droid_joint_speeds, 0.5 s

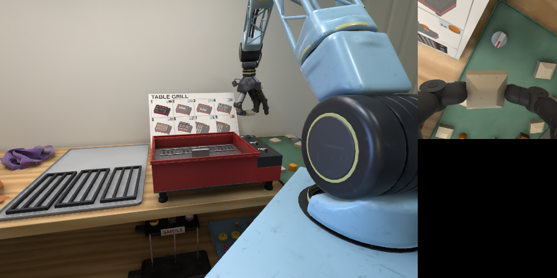R joints 41 37 -13 85 5 56 52, 543 -592 175, -1 -8 -100, -27 -96 8, 40, tips 0 -34 158, 30 94 176, 0 30 160, -30 95 176. Torso joints 456. Base. Camera 66 360 372, 57 -76 -30, -80 -60 0

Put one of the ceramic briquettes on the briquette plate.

[-0.40, -0.25, -0.12, 0.46, -0.05, -0.16, 0.54, 0.83, 0.000, 0.000, 0.000, 0.000, 0.000, 0.000, 0.000, 0.000, 0.000, 0.000, 0.000, 0.000, 0.000, 0.000, 0.000, 0.000]
